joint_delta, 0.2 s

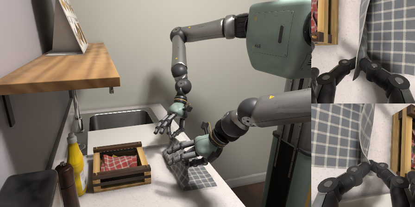R joints 82 47 -122 117 -17 -24 125, 485 -76 1005, 35 49 -80, 88 12 46, 0, tips 0 2 141, 23 78 145, 0 11 149, -23 78 145. L joints 63 58 -97 116 -29 -21 117, 497 135 1006, 37 -46 -81, -89 7 -45, 0, tips 0 3 144, 23 -77 146, 0 -10 148, -23 -78 145. Torso joints 939. Base. Camera 774 753 1465, -23 -91 -33, -97 25 -1

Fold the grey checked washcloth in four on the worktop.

R480505494520526462472500t500520487i500500500m500454466 L475517492523544472463501t500474483m500543469r500500500
